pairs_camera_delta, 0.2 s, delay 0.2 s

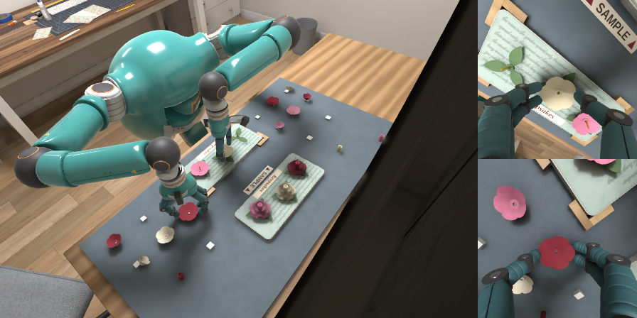R -137 138 785, 9 63 77, 97 -24 8, 48, tips 0 -34 146, 12 31 146, -12 31 147. L -46 -31 891, 7 62 78, -8 78 -62, 47, tips 0 34 146, 12 -31 146, -12 -31 146. Base. Camera 715, -7 -64 -77

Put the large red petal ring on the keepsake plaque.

R: position x=+0 y=-2 z=-2 grip=-15 thumb thumb_x=+0 thumb_y=+3 thumb_z=+0 index index_x=+0 index_y=-2 index_z=+0 middle middle_x=+0 middle_y=-1 middle_z=-1 | L: position x=+0 y=+3 z=+4 grip=-3 thumb thumb_x=+0 thumb_y=-1 thumb_z=+0 index index_x=+0 index_y=+2 index_z=+0 middle middle_x=+0 middle_y=+2 middle_z=+0 | base forward=+0 left=+0 turn_left=+0.0
